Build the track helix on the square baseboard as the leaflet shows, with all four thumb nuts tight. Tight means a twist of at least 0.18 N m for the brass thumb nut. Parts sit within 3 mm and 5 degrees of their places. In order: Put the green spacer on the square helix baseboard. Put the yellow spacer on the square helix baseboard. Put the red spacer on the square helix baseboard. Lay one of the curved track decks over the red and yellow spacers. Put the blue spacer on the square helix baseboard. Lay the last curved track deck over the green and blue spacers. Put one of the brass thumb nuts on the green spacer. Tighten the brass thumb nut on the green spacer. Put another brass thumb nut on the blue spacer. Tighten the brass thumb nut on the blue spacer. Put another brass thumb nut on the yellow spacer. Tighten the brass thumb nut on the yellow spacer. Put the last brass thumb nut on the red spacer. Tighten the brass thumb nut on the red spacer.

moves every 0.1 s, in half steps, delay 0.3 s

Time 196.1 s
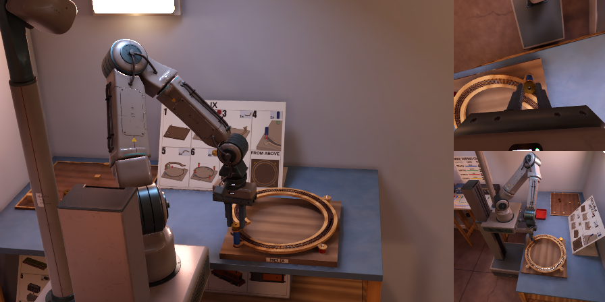C526 R496742629500600500406500534024e431625639

hold
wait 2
R488482508500494500500
R472468520500486500500
R441472541500474500500
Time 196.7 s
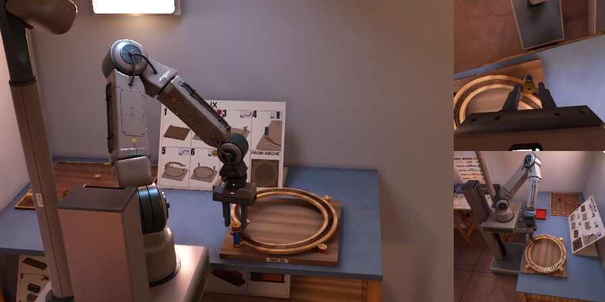C526 R496742629499600499406500535036e431625639

R416486560500462500500
R404496568500456500500
R403498569500456500500
R403498569502456501500e432500462
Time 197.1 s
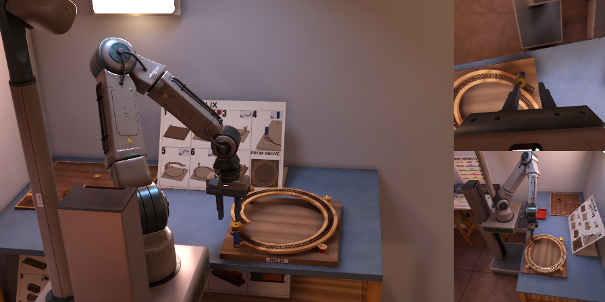C526 R487737635500600499402500521036e418621631

R403500569502456501500
R403500569502456501500
R404500571500456500500
R404500571500456500500
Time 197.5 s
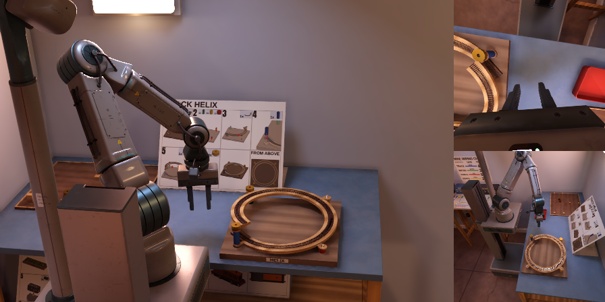C526 R466736649500600499401500488036e403621623

R403500569502456501500
R403500569502456501500e464518490
R404500571499456502500e463524497
R403500572499456502500e470524501
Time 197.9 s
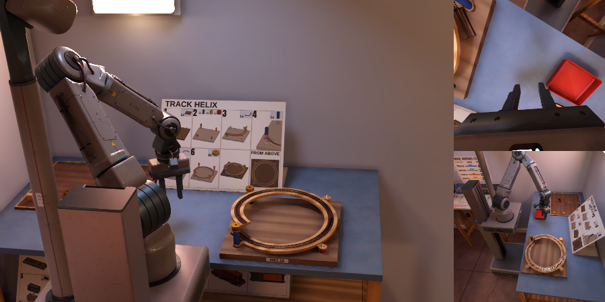C526 R444736664501600499410500456036e393623617

R404500571502456501500e475524502
R406500569502456501500
R403500569502456501500
R403500572502456501500
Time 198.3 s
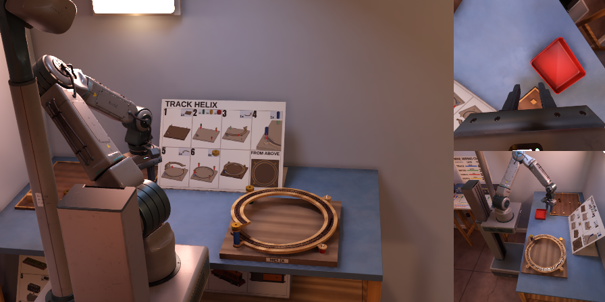C526 R423736679501600499429500429036e386628617

R404500571502456501500
R404502571500458500500e481544528
R404504571500456500500e482550532
R404512571502456501500e486554538
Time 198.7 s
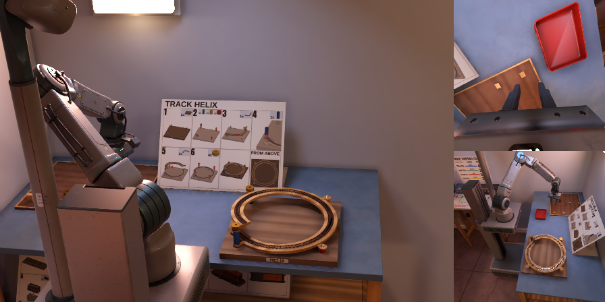C526 R402736693501600499456500410036e382635621

R406520569500456503500e490562545
R411538566500456503500
R421554561502458501500
R446562541502464501500
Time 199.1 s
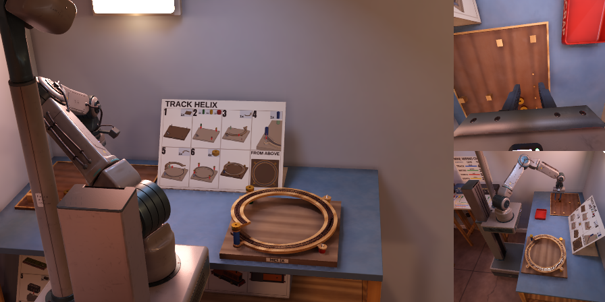C526 R380738708501600499487500401036e378647629

R472560520502472501500
R491538508502484501500
R499514504
hold
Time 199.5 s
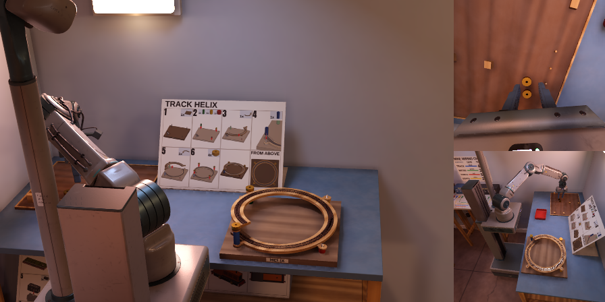C526 R365749718501600499516499401036e378661637

hold
hold
hold
R500512500
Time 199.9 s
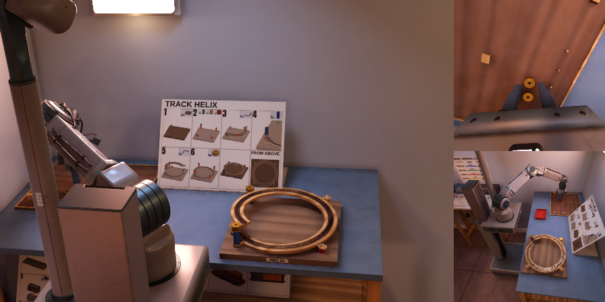C526 R365753719501600500521500402036e378662638

R500524500
R501532498
R501528498
R500518500
R500506500
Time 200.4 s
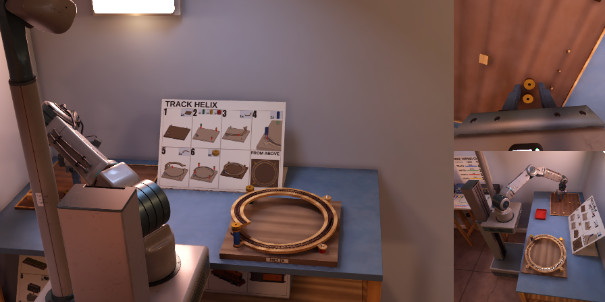C526 R365756719501600500520500402036e378665639

hold
R500498500500502500464
hold
R500500500500500500500
